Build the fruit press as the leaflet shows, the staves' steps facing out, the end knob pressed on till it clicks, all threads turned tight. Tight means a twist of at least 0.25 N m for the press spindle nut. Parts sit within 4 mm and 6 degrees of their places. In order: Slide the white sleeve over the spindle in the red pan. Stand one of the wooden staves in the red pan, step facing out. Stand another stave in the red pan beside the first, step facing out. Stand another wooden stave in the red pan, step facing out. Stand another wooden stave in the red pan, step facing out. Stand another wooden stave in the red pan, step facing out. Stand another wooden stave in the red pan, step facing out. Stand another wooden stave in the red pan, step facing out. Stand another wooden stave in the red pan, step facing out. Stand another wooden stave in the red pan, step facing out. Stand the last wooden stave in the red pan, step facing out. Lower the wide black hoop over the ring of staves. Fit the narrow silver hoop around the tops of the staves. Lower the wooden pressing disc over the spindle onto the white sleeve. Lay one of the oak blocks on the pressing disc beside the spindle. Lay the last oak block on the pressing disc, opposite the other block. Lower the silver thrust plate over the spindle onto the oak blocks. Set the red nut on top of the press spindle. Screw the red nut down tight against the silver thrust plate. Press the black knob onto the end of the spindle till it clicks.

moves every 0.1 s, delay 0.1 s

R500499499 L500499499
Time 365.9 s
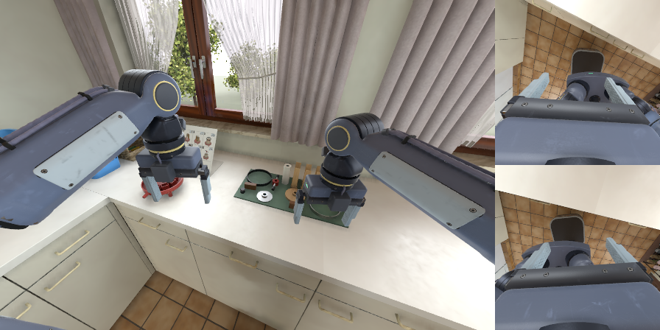C533 R547586318500600500600500495110e580540248 L463570322500600500600500495110e425540259 E503533

R500497499 L500497499
R500490499e500491500 L500490499e500491500
R500482499e500482500 L500482498e500482499
R500477498e500478500 L500477498e500478499
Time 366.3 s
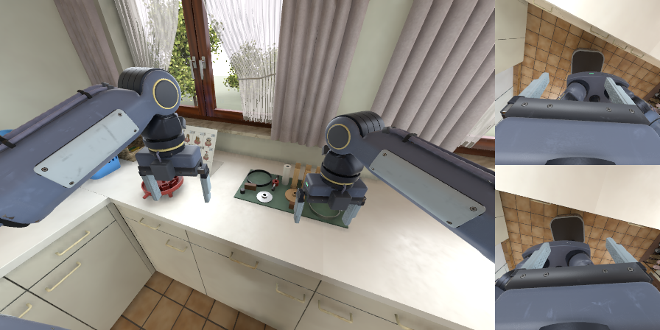C533 R547585318500600500600500495110e580541248 L463569322500600500600500494110e426541259 E503533

R500478498e500479500 L500478498e500479500
R500483499e500481499 L500483499e499481499
R500492499e500489499 L500492499e499489499
hold
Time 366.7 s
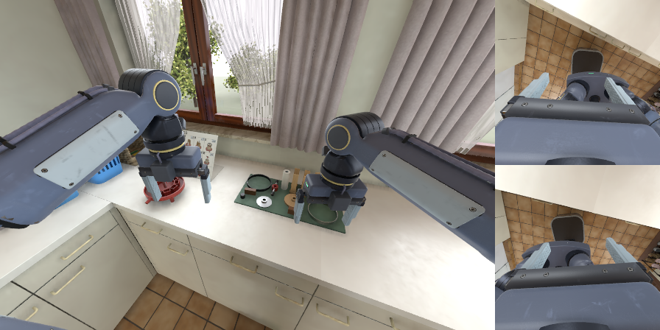C533 R547586318500600500600500495110e580541248 L463570322500600500600500495110e425540259 E503533

hold
hold
hold
hold
B502501506
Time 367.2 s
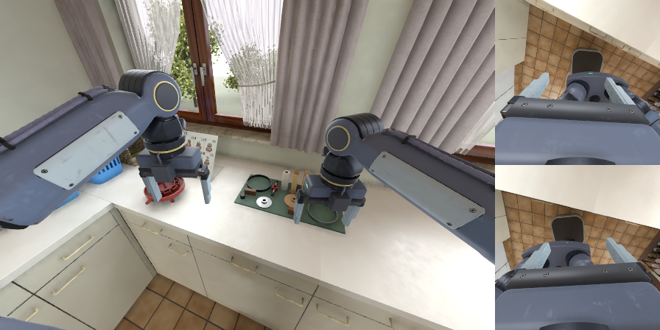C533 R547586318500600500600500495110e580540248 L463570322500600500600500494110e425540259 E503533

B506503517
B511505531
B516506544
B520508554
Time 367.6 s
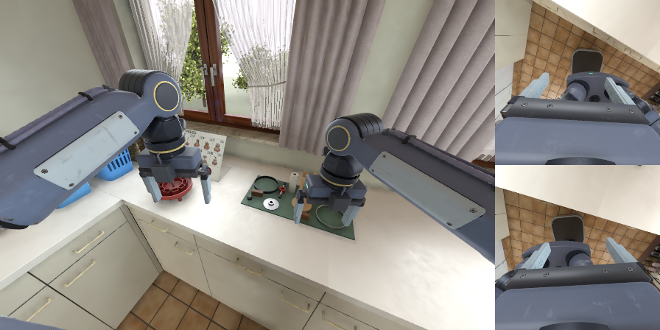C533 R547586318500600500600500495110e579540249 L463570322500600500600500494110e425540260 E503533

B522510562
B525512570
B526512575
B527513578
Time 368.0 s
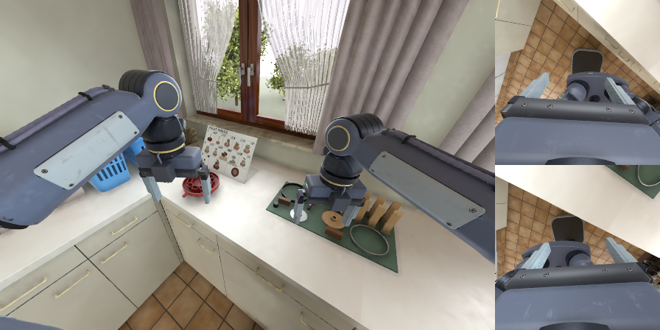C533 R547586318500600500600500495110e580540244 L463570322500600500600500494110e426540260 E503533

B526512575
B525512571
B523511566
B521510559
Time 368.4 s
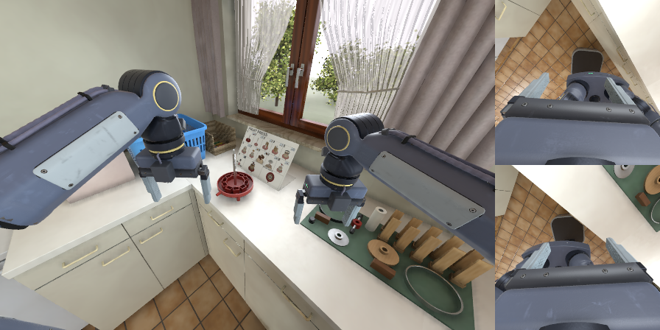C533 R547586318500600500600500495110e580540244 L463570322500600500600500495110e426540259 E503533

B518507549
B514505538
B508504524
B504502512
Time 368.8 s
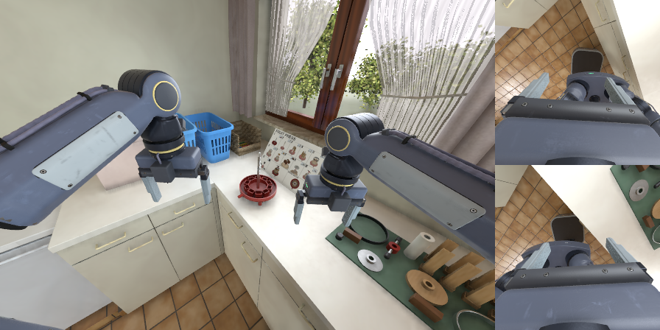C533 R547586317500600500600500495110e580540246 L463570321500600500600500494110e426540258 E503533

B504500511
B508498522
B512497531
B511497528
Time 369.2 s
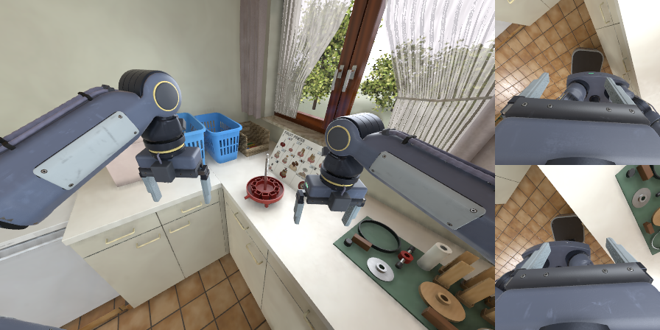C533 R547586318500600500600500495110e580540247 L463570322500600500600500494110e425540260 E503533

B506498515
B501499505
B500500502
B501500504
